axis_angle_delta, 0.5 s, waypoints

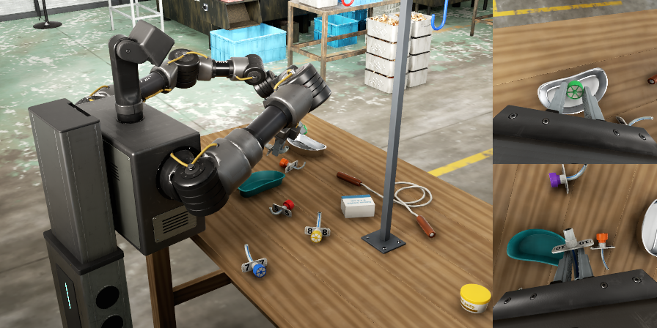R 584 77 905, -2 35 -94, 92 37 12, 13. L 798 196 881, 49 -32 -81, -55 -84 0, 29. Base. Camera -577 -1256 1749, 55 71 -45, 78 -62 -2

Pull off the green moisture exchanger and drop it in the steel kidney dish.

right position: -5.0 -0.6 -0.9; rotation: -0.73 -0.13 0.68 17.5; gripper: 0.0
left position: -0.2 0.2 -5.1; rotation: -0.43 -0.82 0.38 0.1; gripper: 0.1
base: 0.1 0.0 0.0
